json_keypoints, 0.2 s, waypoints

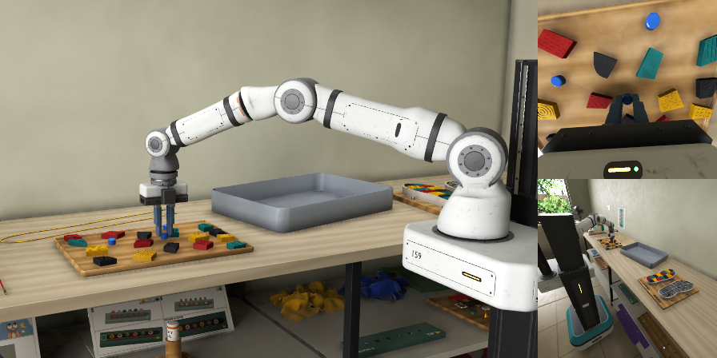R 532 -575 38, 0 0 -100, -100 2 0, 18. Base. Camera 1104 1010 492, -47 -86 -19, -88 48 1
{"arm": {"points": [531.3, -574.5, 158.0, 550.4, -575.2, 38.0, 512.9, -574.5, 37.9]}, "base": [0.0, 0.0, 0.000]}

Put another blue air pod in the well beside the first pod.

{"arm": {"points": [519.6, -573.3, 200.1, 536.9, -574.0, 80.2, 503.2, -573.4, 80.1]}}
